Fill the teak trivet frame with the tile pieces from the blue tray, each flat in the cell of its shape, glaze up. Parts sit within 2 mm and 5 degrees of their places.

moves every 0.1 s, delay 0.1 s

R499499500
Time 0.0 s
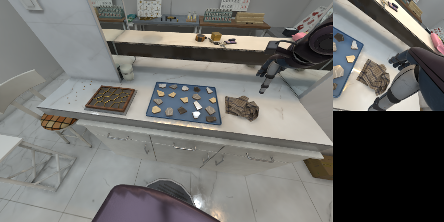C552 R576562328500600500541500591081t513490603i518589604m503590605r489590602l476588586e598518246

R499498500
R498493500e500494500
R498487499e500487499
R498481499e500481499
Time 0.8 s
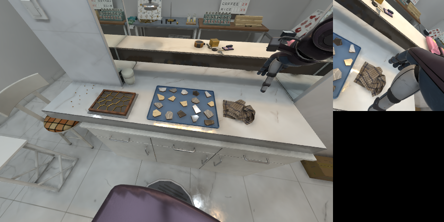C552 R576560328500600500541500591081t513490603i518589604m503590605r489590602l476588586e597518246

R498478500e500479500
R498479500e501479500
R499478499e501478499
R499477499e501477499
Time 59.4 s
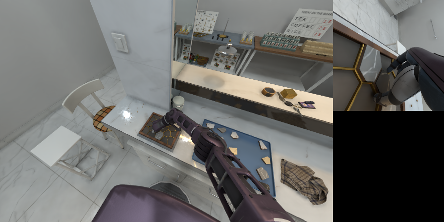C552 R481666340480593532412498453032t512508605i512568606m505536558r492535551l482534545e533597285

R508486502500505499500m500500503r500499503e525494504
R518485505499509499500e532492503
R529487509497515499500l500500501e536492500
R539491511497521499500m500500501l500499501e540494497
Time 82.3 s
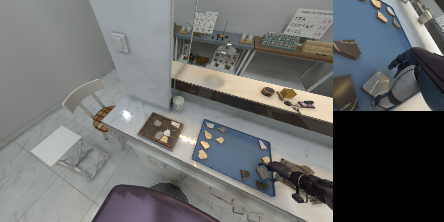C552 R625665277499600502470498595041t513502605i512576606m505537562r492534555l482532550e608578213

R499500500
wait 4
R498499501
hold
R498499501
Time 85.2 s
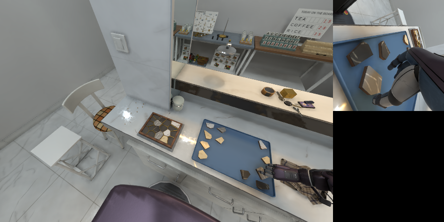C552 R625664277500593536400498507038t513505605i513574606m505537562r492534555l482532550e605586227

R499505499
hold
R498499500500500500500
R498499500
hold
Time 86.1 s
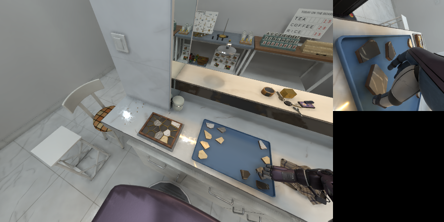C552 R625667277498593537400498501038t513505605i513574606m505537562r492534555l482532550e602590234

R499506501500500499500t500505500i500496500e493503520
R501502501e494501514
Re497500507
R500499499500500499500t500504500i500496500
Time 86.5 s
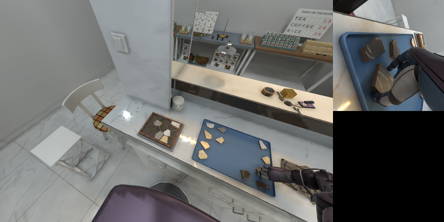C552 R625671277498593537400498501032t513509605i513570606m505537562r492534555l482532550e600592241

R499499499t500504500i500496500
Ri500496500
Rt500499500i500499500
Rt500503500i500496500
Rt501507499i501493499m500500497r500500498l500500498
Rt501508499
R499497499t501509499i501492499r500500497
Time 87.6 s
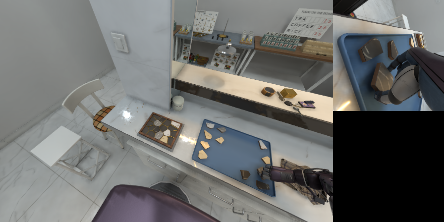C552 R625669277499593537400498501027t513512604i513566605m505537558r492534552l483533547e604585239

R468476517500505500500t500508499m500500498r499500498l500501498
R458483524501507501500
R448491530500509501500
R443496533500509501500m500500498r500501499l500501499
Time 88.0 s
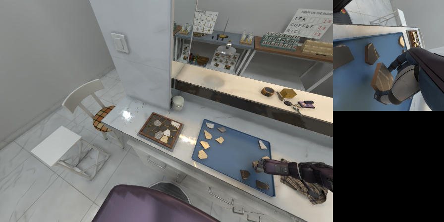C552 R613659284502593537400499509027t513512604i513566605m505537556r492534550l483533545e610571230

R440499535500510500500
R440499534501510500500
R441499533500510501500
R441499534500510501500r500501499
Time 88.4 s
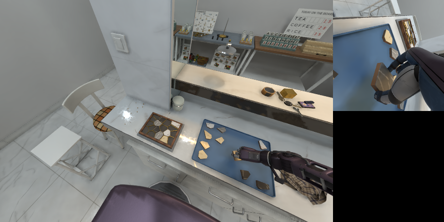C552 R591659298508593537403499523027t513512604i513566605m505537554r492534549l482534544e610568235

R441500534500510500500
R441500535501510500500
R441500534501509500500
R442499534500509500500
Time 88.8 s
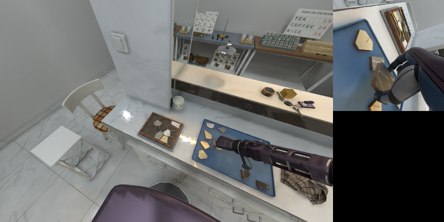C552 R567659312512593535407498537027t513512604i513566605m505537554r492535548l482534544e604568251

R441499533500510500500
R441499534500510500500e463508544
R441500533500510500500e459509541
R442499533501510500500e454506540
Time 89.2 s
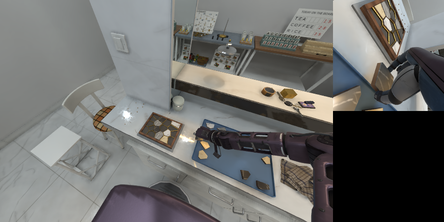C552 R547659324516593533412498548027t513512604i513566605m505537554r492535548l482534544e591569271

R442499534501510500500e451509535
R442499535501510500500e452518526
R442501534501510500500e453528517
R445504532501509500500e452533511
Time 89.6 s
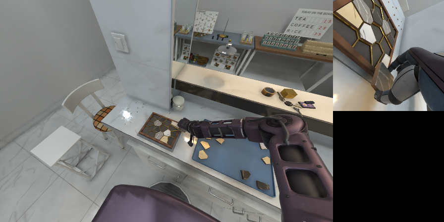C552 R521659340522593530421498562027t513512604i513566605m505537554r492535548l482534544e572573286

R453507526500508500500e455532505
R464507520500506500500e463528500
R476506514501504500500e473523497
R487505508e484516496
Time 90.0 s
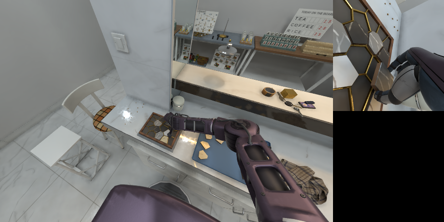C552 R501661351525593527429499570027t513512604i513566605m505537554r492535548l482534544e553585289

R495503503501501500500
hold
hold
hold
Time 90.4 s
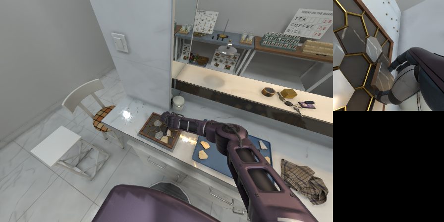C552 R498663354526593527431498572027t513512604i513566605m505537554r492535548l482534544e549589288

Rt499508499
hold
R501500499
hold
hold
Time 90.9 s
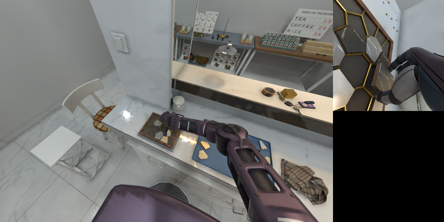C552 R498663354526593527431498572027t512512604i513566605m505537554r492535548l482534544e549589288

hold
R499502499
R499504499500499500500e499507497
R498504499e499509496
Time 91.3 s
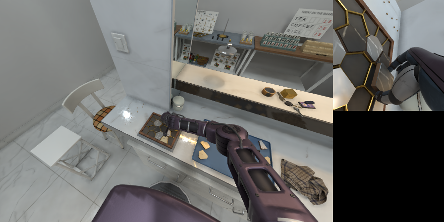C552 R498663354526593527430498572027t512512604i513566605m505537554r492535548l482534544e549590288

R499503499e499508496
R499502499e499506496
R500502499t501506500i501494500e500506497
Rt500502500i500498500
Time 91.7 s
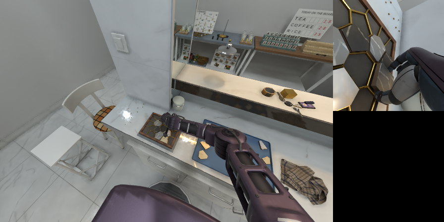C552 R498665353525593527430498571027t512512604i513566605m505537554r492535548l482534544e548593286

Rt500499500i500501500
Rt500497500i500503500
Rt500496500i500504500
Ri500504500
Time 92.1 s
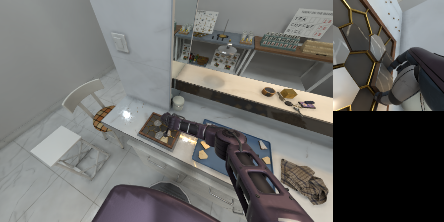C552 R498665353525593527430498571030t512510604i512568605m505537554r492535548l482534544e549594286

hold
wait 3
R499499500
R499495500
R500490498t500496500i500503500m500500502r500500502l500500501e507499499
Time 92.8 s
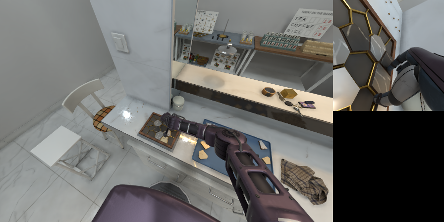C552 R498665353525593527430498571034t512507604i512572605m505537554r492535548l482534544e549594286

R506487493499502501500m500500505r500500503l500498502e516503494
R512487487498504502500r500499503l500499504e523506490
R521490480498507503500t501499500m500500505r500500503l500499504
R527493473497509504500m500500504
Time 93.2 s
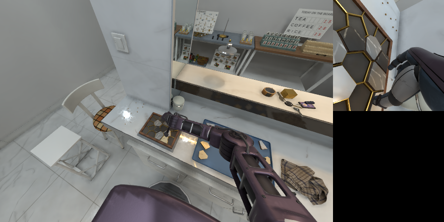C552 R501660351525594525432498573039t512504604i512574605m505537558r492535551l482533546e555594284

R534497465495511506500r500500502
R539499460494513507500m500500502l500500502
R542499459495514507500r500500501
R543500457495514507500r500500501e544502461
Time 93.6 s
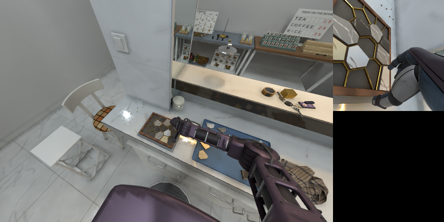C552 R514659338520596517444498583039t513504604i512574605m505537562r492535553l482533549e571597274

R543500457495514508500e542499458
R543501457496514508500e539497455
R542504457496514508500r500499501
R540508459496514508500
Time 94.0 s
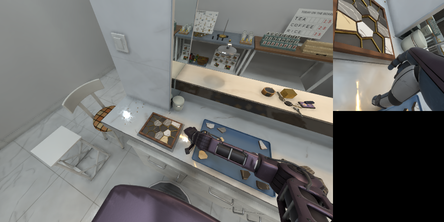C552 R529658322513599508459498591039t513504604i512574605m505537562r492535554l482533550e588598257

R536513464497512507500
R529515471498509506500
R519513480499506504500
R511510487499504502500
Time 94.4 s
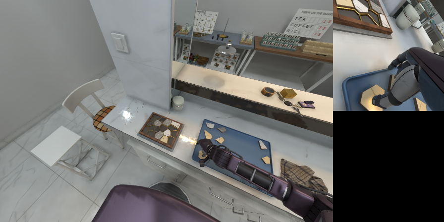C552 R546663305502600503478498598039t513504604i512574605m505537562r492534555l482533550e597597238

R504506494500502501500
hold
hold
hold
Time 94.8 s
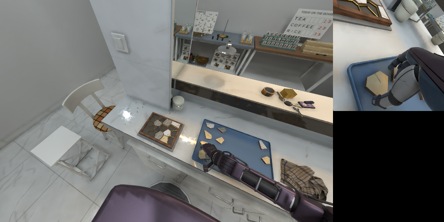C552 R549666301500600502482498598039t513504604i512574605m505537562r492534555l482533550e599597234

hold
hold
R499499501
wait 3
R498505500500501500500
R498511500
R499512500
R499510500t500504500i500495500
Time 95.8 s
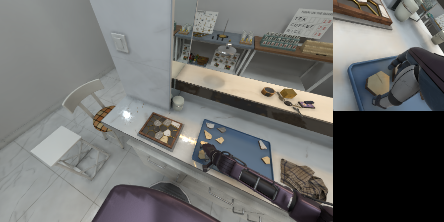C552 R549668302500600502483498598039t513504604i512574605m505537562r492534555l482533550e598599234

R499506500
R499503500t500504500i500495500
Rt500504500i500495500
Rt500504500i500495500
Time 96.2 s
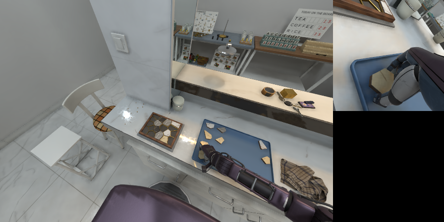C552 R549671302500600502483498598033t513507604i512570605m505537562r492534555l482533550e597600234

R499500500t500504500i500495500
Rt500499500i500499500
Rt500504500i501495500l500500499
Rt500508499i501492499m500500497r500500497l501500498
hold
Rt500509499i500492499l501500498
R499495500m500500497r500500498l500500498
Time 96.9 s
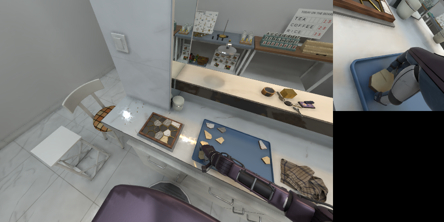C552 R549671302500600502483498598029t513510604i513566605m505537560r492534553l482533548e597600234

R498488501r500500498l500500498e505492504
R492479505500498500500i501492499m500500497r500500498l500500498
R485474511499496500500
R476475518499494500500m500500498r500501498l500501498
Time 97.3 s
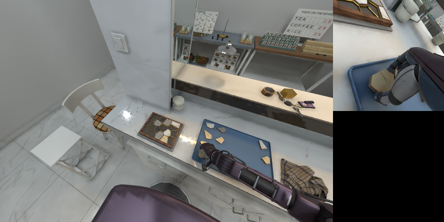C552 R547665303500600502481498598029t512510604i512566605m505537557r492534551l482533546e598597235

R468482523500492500500
R460490529500490500500
R454496533500489500500
R452499534500488500500m500500499r499501499l500501499e470502546
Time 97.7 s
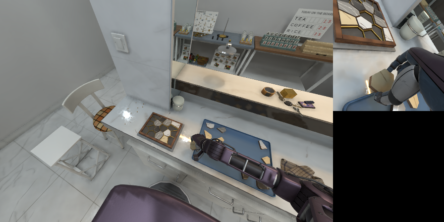C552 R536659311499600502471498596029t512510604i512566605m505537555r492535549l482534544e594597248

R451499534500487500500e467499546
R451499535501487500500e464497544
R451499535501488500500e461496541
R451501535501488500500e457494539
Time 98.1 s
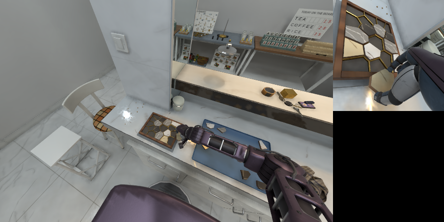C552 R514659327499600501453498588029t512510604i512566605m505537554r491535548l482535544e580598266

R453503534500488500500
R459505529500490500500
R467506524501492500500
R477507515501494500500
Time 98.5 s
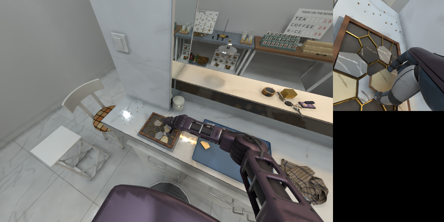C552 R496661340499600501440499580029t512510604i512566605m505537554r491535548l482535544e562595281

R486505509501496500500
R494503504
R498501501
Rt502508499
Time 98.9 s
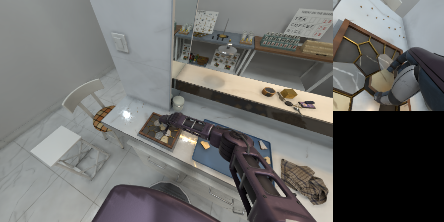C552 R491663344499600502436498577029t512510604i512566605m505537554r491535548l482535544e553594284

hold
hold
hold
Rt500508500
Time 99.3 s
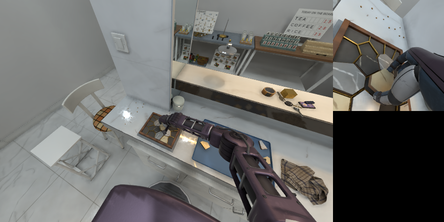C552 R491663344499600502436498577029t514510604i512566605m505537554r491535548l482535544e553595284

hold
R500500498
hold
hold
hold
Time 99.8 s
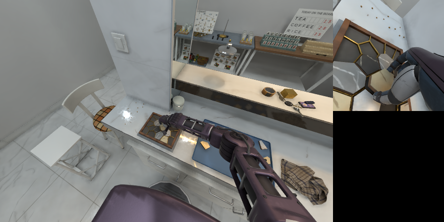C552 R491663344499600502436498577029t514510605i512566605m505537554r491535548l482535544e553595284

R498501501500499500500t499509499e497504498
R498502502500498500500e495505498
R498503501500498500500e496506497
R499503500e497506497
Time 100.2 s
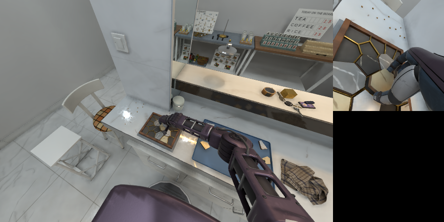C552 R491663344499600502435498576029t513510605i512566605m505537554r491535548l482535544e552596284

R499503499e498506496
R500502499t500506500i501494500e498506497
R500501500t500502500i500498500
Rt500499500i500501500
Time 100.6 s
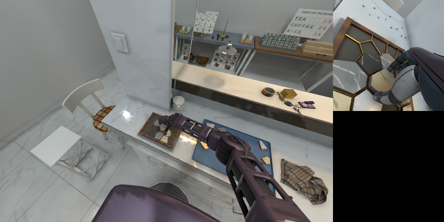C552 R491665345499600502434498575029t513510605i513566605m505537554r491535548l482535544e551598282

Rt500497500i500503500
Rt500495500i500505500
hold
Rt500496500i500502500
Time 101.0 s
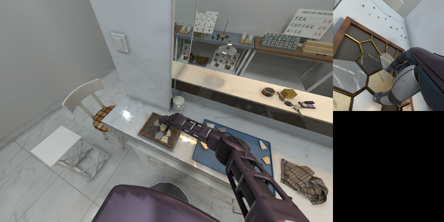C552 R491665345499600502434498575033t513508605i513569605m505537554r491535548l482535544e551599282

hold
Rt500498500
hold
R499499499
R499495499
R501490499t500496500i500506500m500500502r500500502l500500501
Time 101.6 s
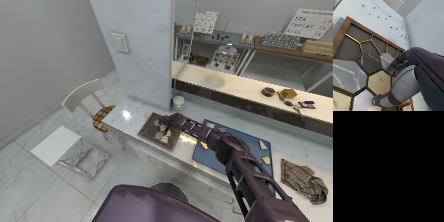C552 R491665345499600502434498575038t512504605i513572605m505537554r491535548l482535544e551599282

R509487498500504499500t500497500m500500505r500500503l500498502
R517487497501509499500m500500505r500500503l500499502
R529491495501515498500m500500505r500500503l501498503
R539494493502520498500m500500504
